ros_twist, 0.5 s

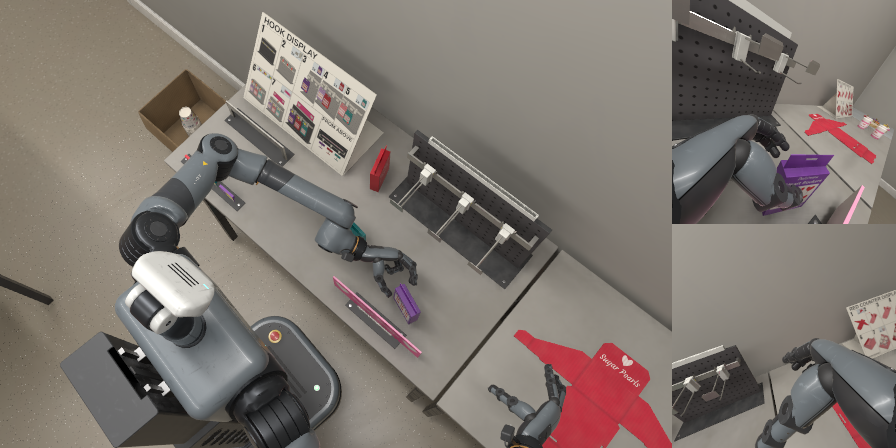R 480 -473 360, 32 71 -63, 91 -42 -2, 96, tips 17 -13 122, 29 106 123, 6 107 125, -18 107 121. L 482 -129 115, -20 -83 -53, -97 23 0, 53, tips 17 -12 124, 27 -81 125, 6 -82 125, -13 -40 66. Base. Camera 176 -340 1584, 19 29 -94, 76 -65 -5

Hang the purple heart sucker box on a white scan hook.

right_twist: {linear: {x: 0.000, y: 0.000, z: 0.000}, angular: {x: 0.00, y: 0.00, z: 0.00}}
right_gripper: {position: 0.096}
right_thumb: {thumb_x: 0.000, thumb_y: 0.000, thumb_z: 0.000}
right_index: {index_x: 0.000, index_y: 0.000, index_z: 0.000}
right_middle: {middle_x: 0.000, middle_y: 0.000, middle_z: 0.000}
right_ring: {ring_x: 0.000, ring_y: 0.000, ring_z: 0.000}
left_twist: {linear: {x: -0.013, y: -0.053, z: -0.035}, angular: {x: 0.00, y: 0.01, z: 0.00}}
left_gripper: {position: 0.041}
left_thumb: {thumb_x: 0.000, thumb_y: -0.013, thumb_z: 0.000}
left_index: {index_x: 0.000, index_y: 0.013, index_z: 0.000}
left_middle: {middle_x: 0.000, middle_y: 0.015, middle_z: 0.000}
left_ring: {ring_x: 0.000, ring_y: 0.000, ring_z: 0.000}
cmd_vel: {linear: {x: 0.000, y: 0.000}, angular: {z: 0.000}}
